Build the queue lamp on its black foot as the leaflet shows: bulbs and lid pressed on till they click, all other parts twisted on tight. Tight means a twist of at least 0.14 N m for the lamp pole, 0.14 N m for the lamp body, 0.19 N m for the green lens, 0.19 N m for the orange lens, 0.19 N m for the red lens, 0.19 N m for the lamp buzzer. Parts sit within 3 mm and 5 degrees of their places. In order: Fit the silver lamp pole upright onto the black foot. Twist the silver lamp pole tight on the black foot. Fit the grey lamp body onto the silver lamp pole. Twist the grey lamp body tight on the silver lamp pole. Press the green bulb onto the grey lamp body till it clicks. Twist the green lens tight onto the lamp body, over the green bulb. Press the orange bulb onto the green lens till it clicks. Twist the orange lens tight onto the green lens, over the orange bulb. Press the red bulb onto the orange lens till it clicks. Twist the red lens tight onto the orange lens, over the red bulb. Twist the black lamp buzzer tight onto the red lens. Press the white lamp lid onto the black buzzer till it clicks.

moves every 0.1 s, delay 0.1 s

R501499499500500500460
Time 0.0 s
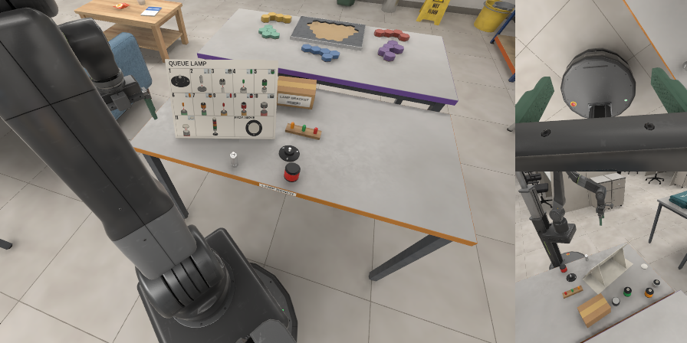C554 R411620377500600500580500560110e444512306 E463554

R506502500500497500460
R514507501500493500460
R525514503500491500500
R535518505500490500473
R541521506500490500500
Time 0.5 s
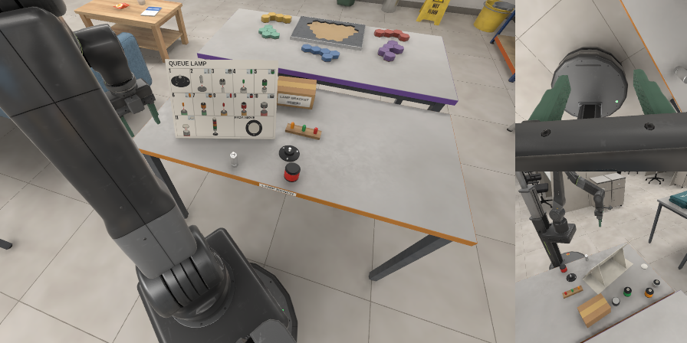C554 R419625378500600500574500568064e445512307 E463554

R544523507500490500500
R545523507501490500500
R545523507501490500500
R545523507500490499500
R545524507500490499500
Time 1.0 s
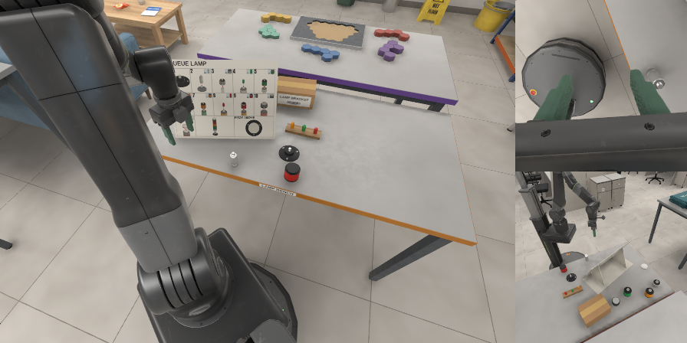C554 R443637382499600500559501580063e450514315 E463554

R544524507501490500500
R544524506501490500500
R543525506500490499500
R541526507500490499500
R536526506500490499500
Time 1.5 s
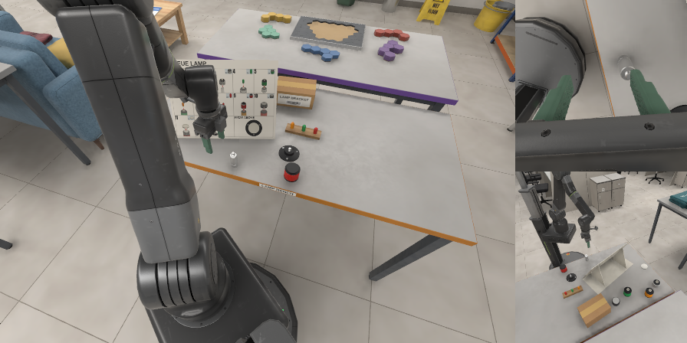C554 R466651386500600499543501590063e456519328 E463554

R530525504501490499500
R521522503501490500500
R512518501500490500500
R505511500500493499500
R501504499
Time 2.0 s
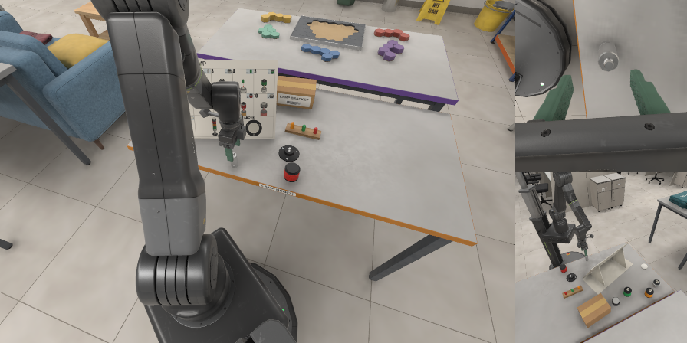C554 R478663388500600500526501597063e463526340 E463554

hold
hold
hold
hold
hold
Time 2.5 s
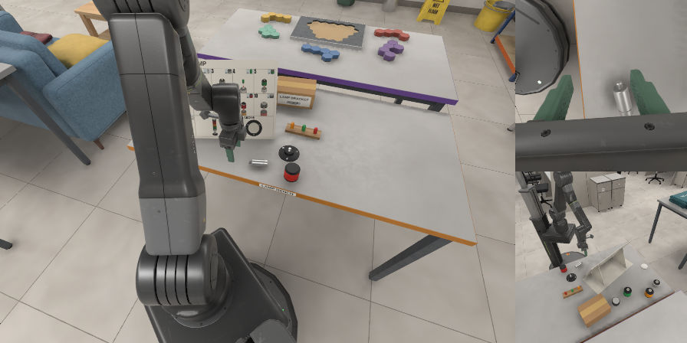C554 R478664388500600500525500597063e463527341 E463554

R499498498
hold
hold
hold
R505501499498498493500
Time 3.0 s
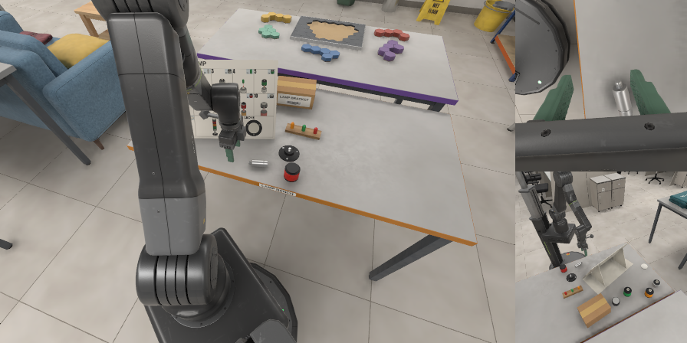C554 R478664388500600500525500597063e463526341 E463554

R510503500497496486487
R512506501496496483500
R514507502497497482500
R518508502497496482500
R520509502497496482500
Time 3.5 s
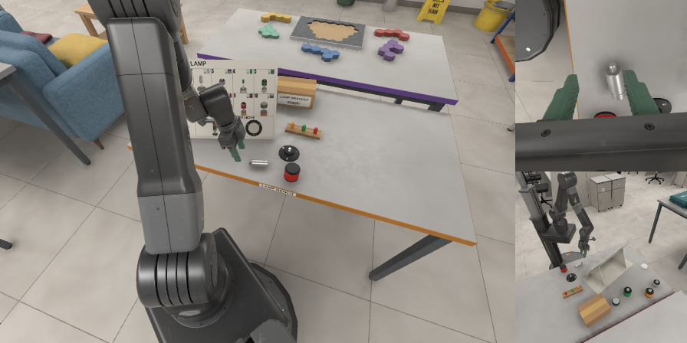C554 R484666389527596494519500598050e458530346 E463554

R520509502497496482500
R519508502498496482500
R517508501498496482500
R514507501498496481500
R511506501498496481500
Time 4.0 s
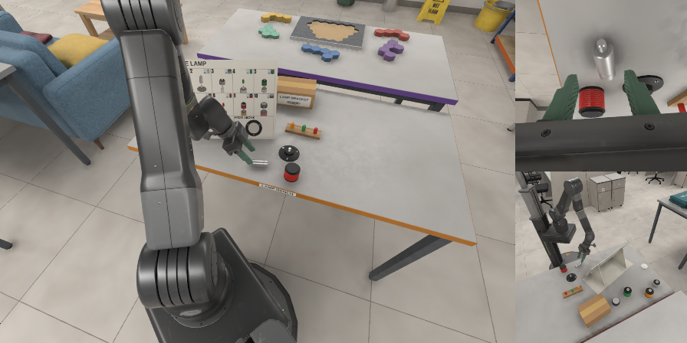C554 R495671390557582492512501599050e455540356 E463554

R509505500499496482500
R506503500499496482500
R504503500499497483500
R502512500500498490500
R501521499
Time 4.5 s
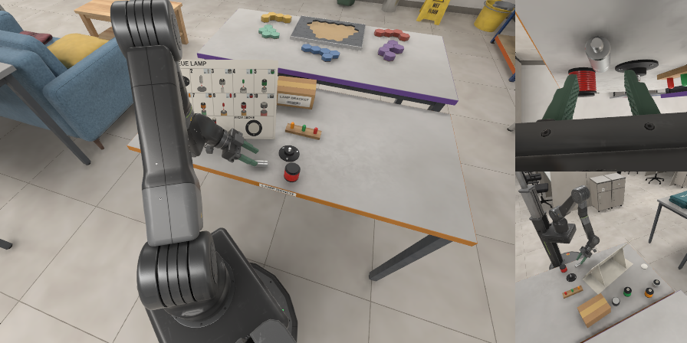C554 R498675391581559495506500600050e450552365 E463554

R500519498
R500513499500500500500
hold
R500501499
hold
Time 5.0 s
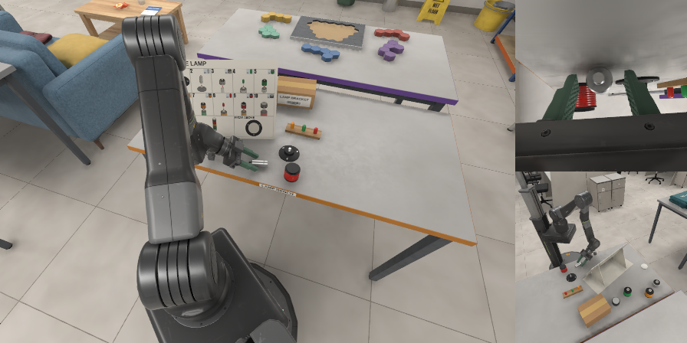C554 R499682391581558495505500600050e449560370 E463554

R499499499500500500460
R500499499500500500460
R500499499500500500460
hold
R499499499500500500469
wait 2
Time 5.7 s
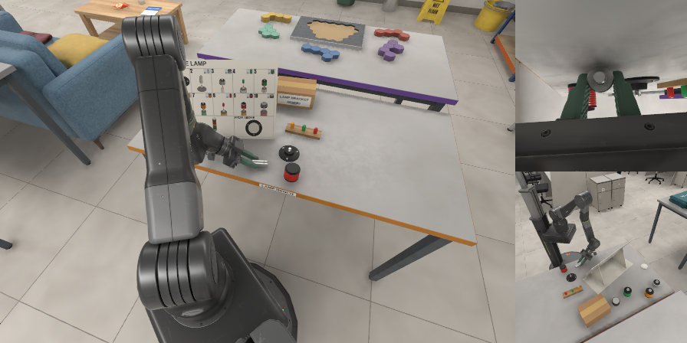C554 R498682391581558495505501600025e449560370 E463554

hold
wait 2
R501490499501498507500
R501481500501495514500
R501480500501494518500
R500484500500495518500
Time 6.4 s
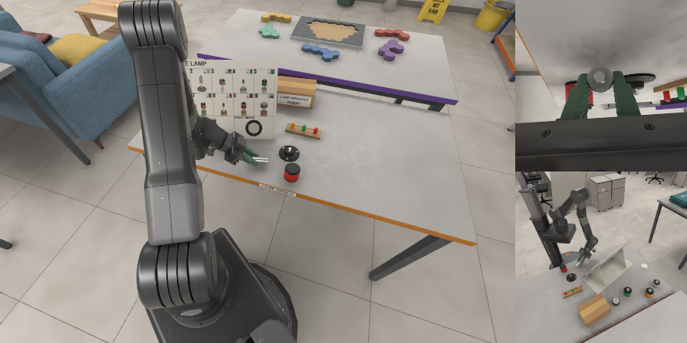C554 R499677391573569499501500600025e452553366 E463554

R500486500499495517500
R499487501499495517500
R499488500499495517500
R500489499499495517500
R500491500498494517500
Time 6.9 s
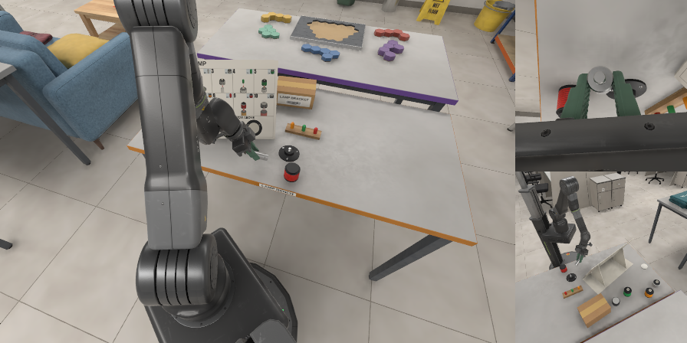C554 R498671392547588504491500600025e462537354 E463554

R500492500497494517500
R499493500497494517500
R498494499497495517500
R498496498497495517500
R498497498496494517500
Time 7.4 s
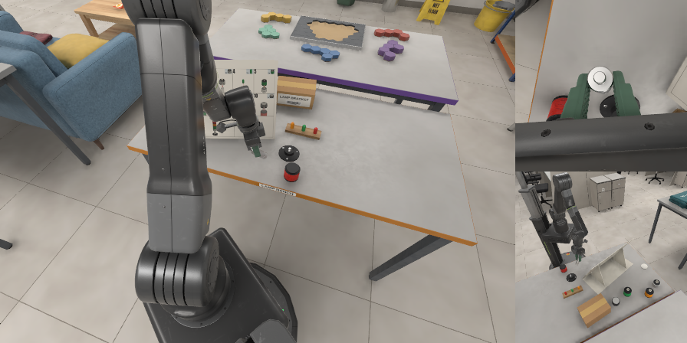C554 R498667392516599503481500598025e469531347 E463554

R498498498496494517500
R498500498495494517500
R499501498495494517500
R499502498495494517500
R499503498495494517500
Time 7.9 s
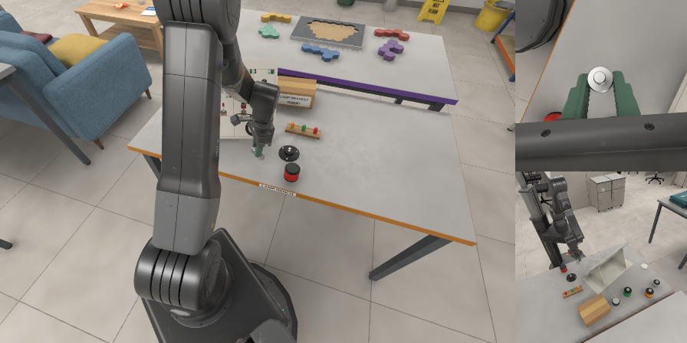C554 R498667392484599495470500596025e479533348 E463554

R499504498494495517500
R499505498494495517500
R500506498494494516500
R500509497494494516500
R500511497493495515500
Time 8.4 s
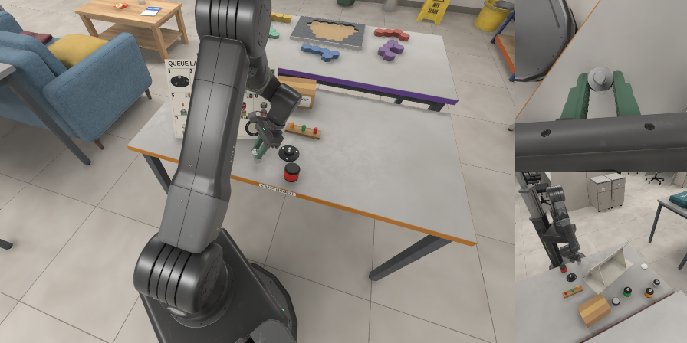C554 R497670391456588481460500592025e490543355 E463554

R500510498496497509500
R500507499499499503500
R499504498
R500503499500500500526
hold
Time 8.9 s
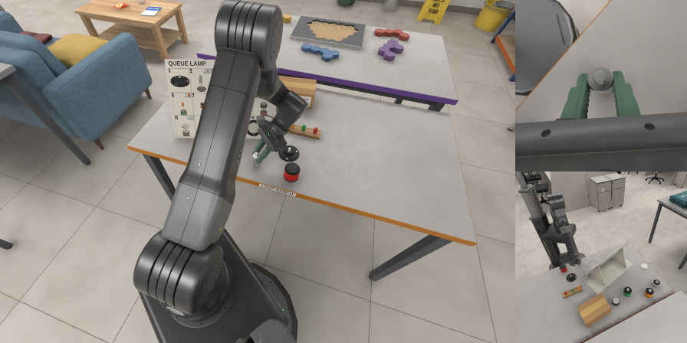C554 R497675390447581475457500590025e495552360 E463554

hold
hold
hold
hold
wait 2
R499495499503500493513
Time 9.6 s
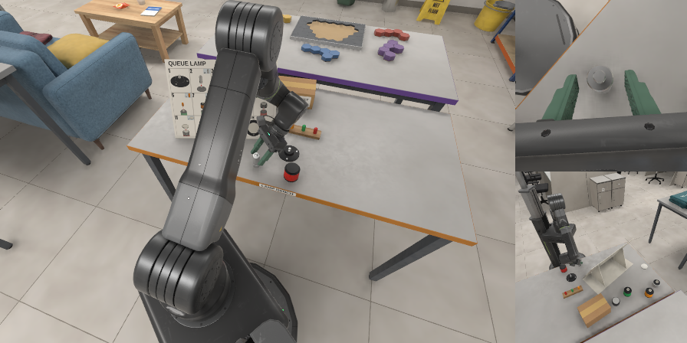C554 R497675391447581475457500590051e495552361 E463554

R499490499506500487500
R499487499507500485500
R500488499507500485500
R501488499508500485500
R500488499508500485500
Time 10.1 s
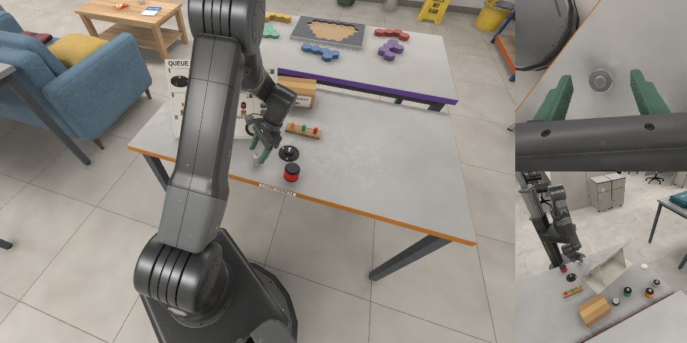C554 R497670391468593484457500590064e487541354 E463554

R500488499507500485500
R500487499507500485500
R500487499507500485500
R500488499506500486500
R500492500504500491500
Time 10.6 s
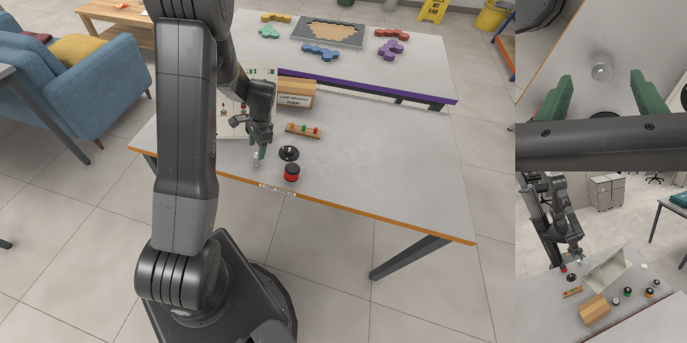C554 R498664391495600497457500590064e477530345 E463554

hold
hold
hold
R499512498
R499525498500500500474
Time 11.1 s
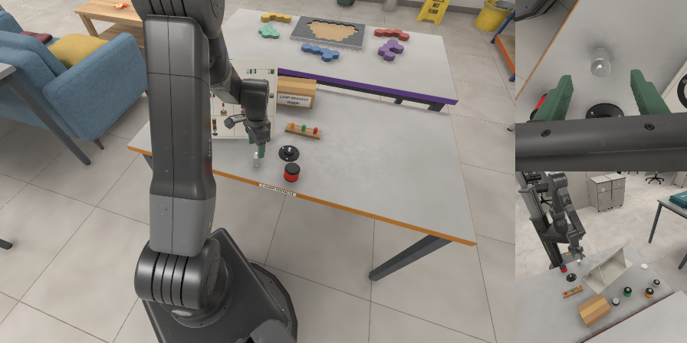C554 R498663391500600500457500590064e474528343 E463554

R500530498
R500527499
R500522499
R500517499
R500509499
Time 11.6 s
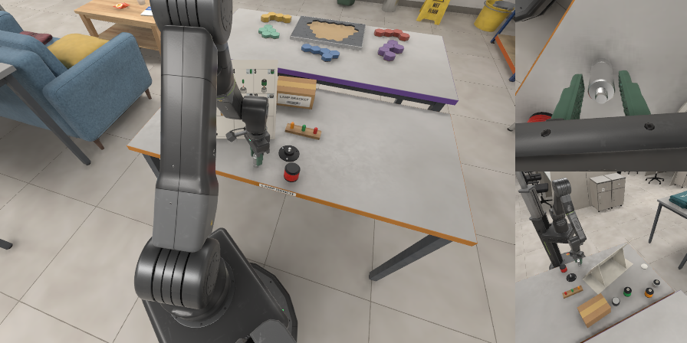C554 R498677391500600499457500590038e475537352 E463554

hold
hold
R499499499500500500462
R499499499
hold
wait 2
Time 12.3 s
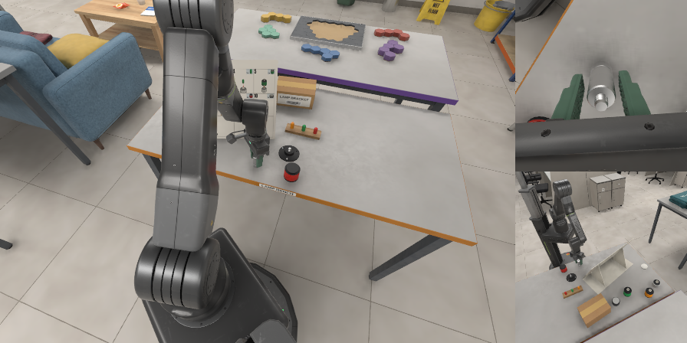C554 R498679391500600499457500590029e476538354 E463554

R500499499
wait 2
R500489499501495500500
R503478500501490500500
R511468503500489500500
R520463508500489500500
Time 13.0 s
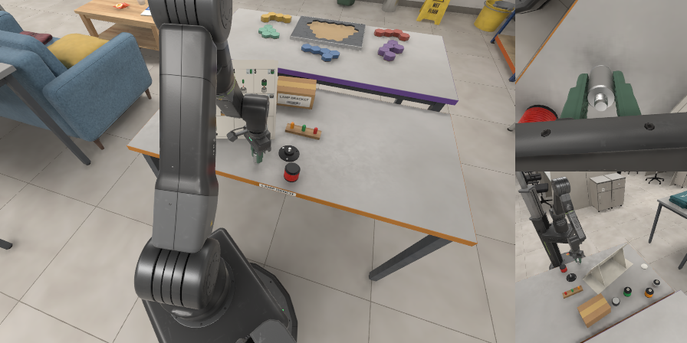C554 R499673391500600500449500586025e476535351 E463554

R530464512500488500500
R537470515500488500500
R542478516500489500500
R544485516500489499500
R540494514500489499500
